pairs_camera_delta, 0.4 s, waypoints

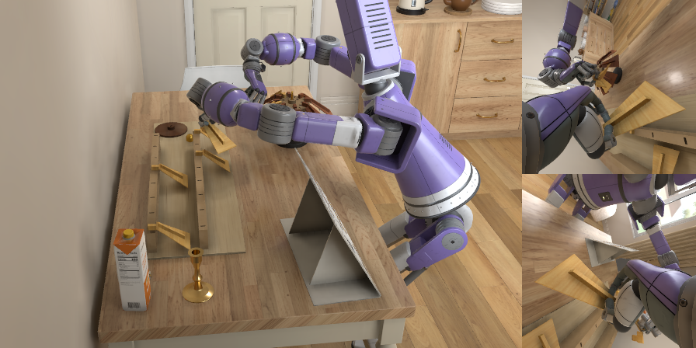R -45 -221 2151, -44 89 12, 61 40 -68, 0, tips 17 37 106, 19 56 108, 6 45 63, -10 43 55. L -177 -163 2020, -42 51 75, -69 35 -63, 0, tips 17 -36 106, 19 -54 108, 7 -45 64, -10 -42 56. Base. Camera 1147, 1 -86 -50

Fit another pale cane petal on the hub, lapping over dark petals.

R: position x=+56 y=-72 z=+45 rotation rx=+1.2 ry=-8.5 rz=-7.6 thumb thumb_x=+3 thumb_y=+17 thumb_z=-10 index index_x=+3 index_y=-16 index_z=-11 middle middle_x=+0 middle_y=+0 middle_z=+0 ring ring_x=+0 ring_y=+0 ring_z=+0 | L: position x=+100 y=-27 z=+62 rotation rx=-2.0 ry=+28.2 rz=+14.1 thumb thumb_x=+2 thumb_y=-17 thumb_z=-11 index index_x=+3 index_y=+16 index_z=-12 ring ring_x=+0 ring_y=+0 ring_z=+1
